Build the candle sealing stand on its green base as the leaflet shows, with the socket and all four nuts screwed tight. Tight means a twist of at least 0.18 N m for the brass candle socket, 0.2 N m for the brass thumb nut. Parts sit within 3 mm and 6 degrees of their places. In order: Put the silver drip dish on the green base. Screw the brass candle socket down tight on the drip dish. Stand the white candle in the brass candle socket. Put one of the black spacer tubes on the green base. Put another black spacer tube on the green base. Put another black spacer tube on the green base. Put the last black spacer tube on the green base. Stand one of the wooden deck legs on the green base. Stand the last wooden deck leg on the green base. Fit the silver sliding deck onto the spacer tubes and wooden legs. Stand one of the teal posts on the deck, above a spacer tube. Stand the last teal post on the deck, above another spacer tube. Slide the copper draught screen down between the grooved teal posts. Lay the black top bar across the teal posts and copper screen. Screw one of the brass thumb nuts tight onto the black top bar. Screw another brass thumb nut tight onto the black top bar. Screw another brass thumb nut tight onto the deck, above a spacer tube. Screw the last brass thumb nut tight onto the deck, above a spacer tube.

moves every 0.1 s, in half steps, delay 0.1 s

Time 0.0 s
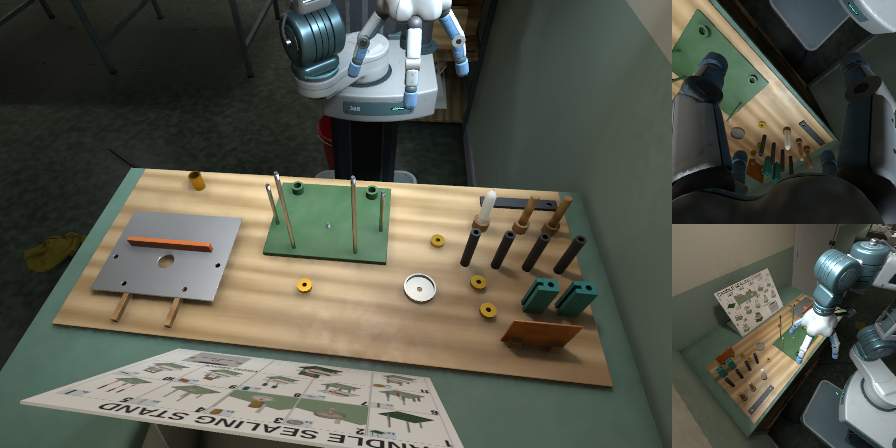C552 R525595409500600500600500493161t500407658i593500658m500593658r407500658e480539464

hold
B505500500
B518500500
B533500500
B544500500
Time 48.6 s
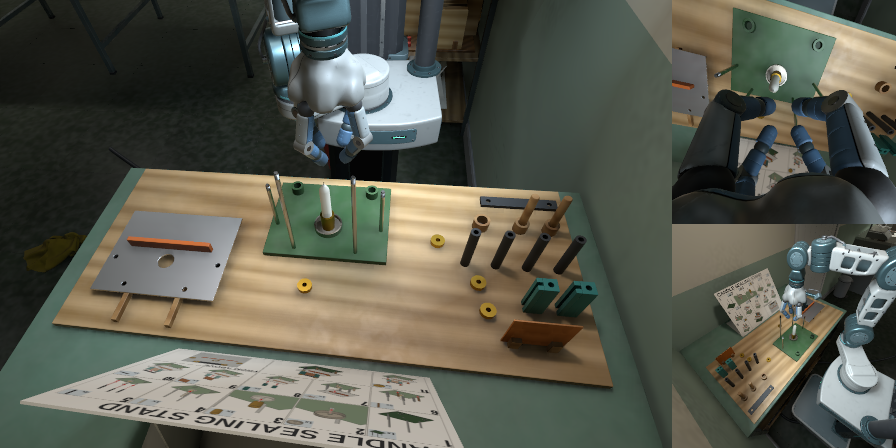C552 R496602368500600500576500435034t500473657i526500657m500526657r474500657e475540435

R613504460500512500500
R614512461500512500500
R612512461499514499500
R612512461499512499500
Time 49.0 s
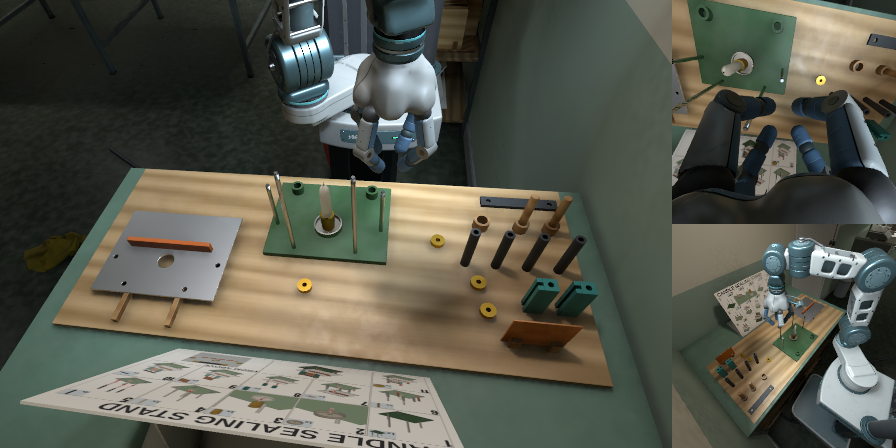C552 R519602360499600501570501429034t500473657i526500657m500526657r474500657e487542421

R610514462499512499500
R604526462499512499500
R596544465499512499500
R572572474500508500500
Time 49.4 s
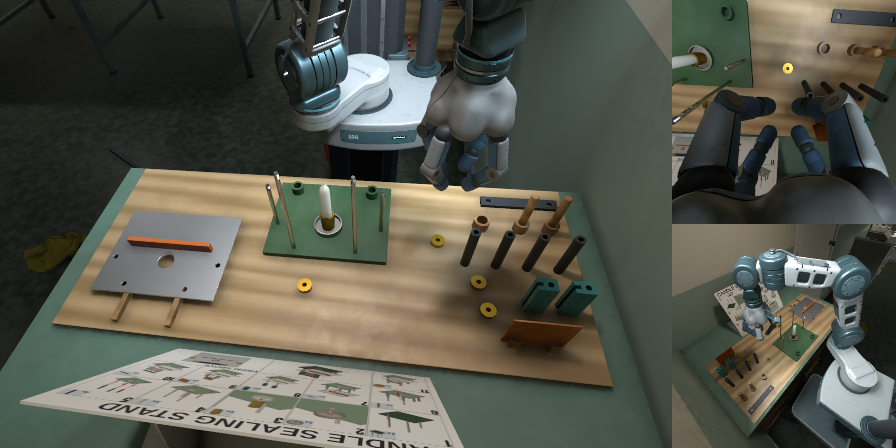C552 R539605353500600501564501423034t500473657i526500657m500526657r474500657e497545411

R546590484499504499500
R520582492499502499500
R504558499
R499530501
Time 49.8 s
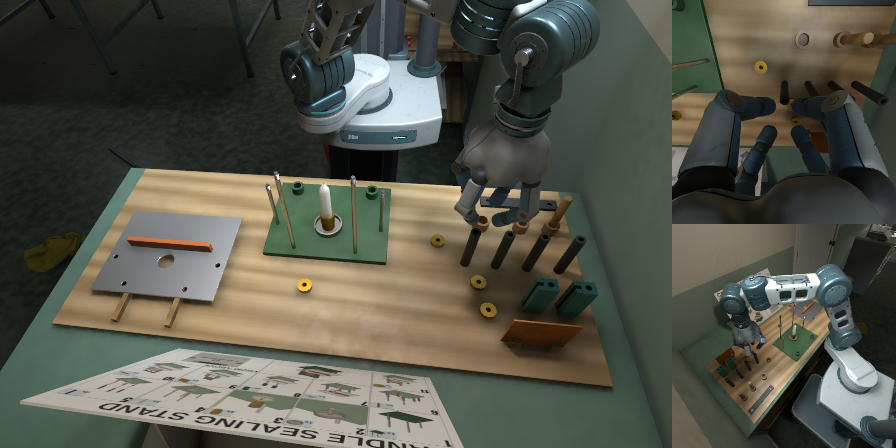C552 R551623349499600501561501420034t500473657i526500657m500526657r474500657e506549404

R499512501
hold
hold
hold
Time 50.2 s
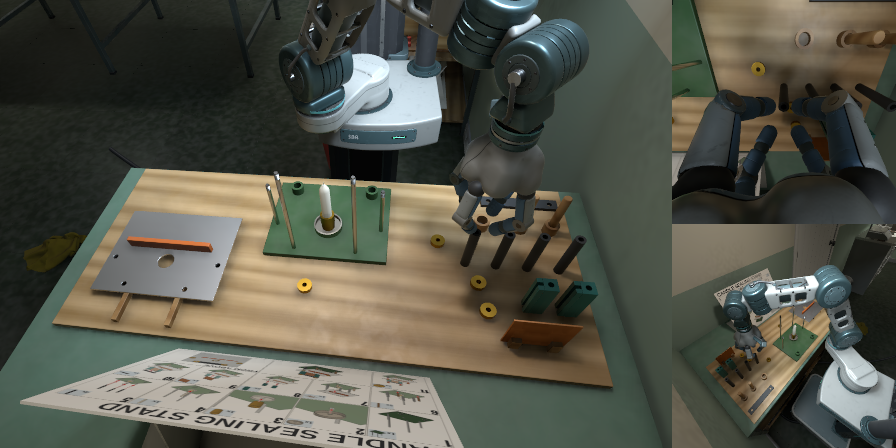C552 R551625349500600500561500421034t500473657i526500657m500526657r474500657e506549405

R499520501e497508500
R499542501e499514496
R499550501
R500540500
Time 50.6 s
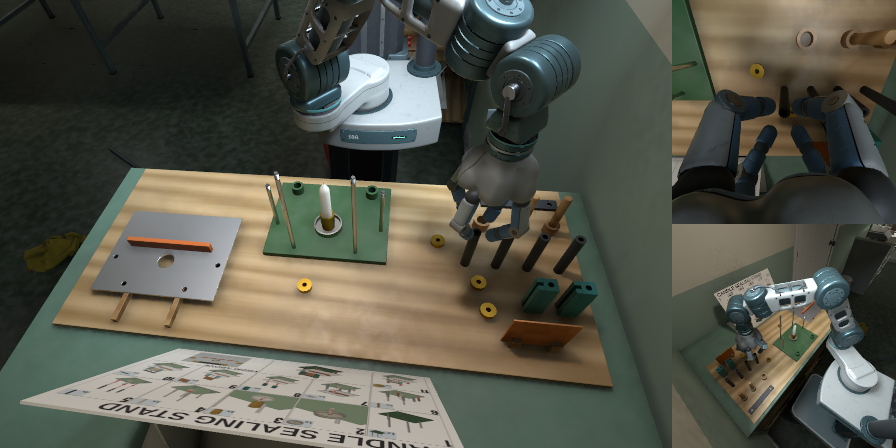C552 R550631349500600500561500421034t500473657i526500657m500526657r474500657e506551404

R500524500
R500508500
hold
hold
Rt500505500i495500500m500496500r505500500
